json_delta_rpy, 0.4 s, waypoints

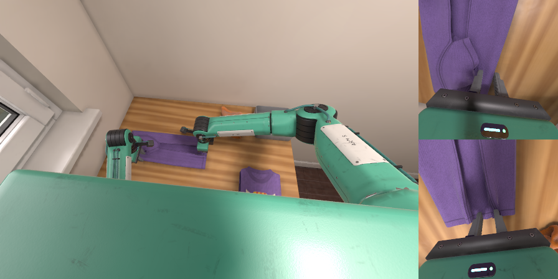R 495 71 25, 9 0 -100, 100 1 9, 26. L 411 370 32, 10 0 -99, -99 -1 -10, 26. Base. Head 6 60. Camera 121 8 765, 50 5 -87, 10 -99 0

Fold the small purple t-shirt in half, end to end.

{"right": {"position": {"x": -13.2, "y": -0.3, "z": 0.5}, "rotation": {"roll": -0.1, "pitch": 4.3, "yaw": 0.0}}, "left": {"position": {"x": -19.0, "y": -5.1, "z": -1.3}, "rotation": {"roll": 0.2, "pitch": 5.4, "yaw": 0.1}}, "base": {"forward": 0.1, "left": 0.0, "turn_left": 0.0}}
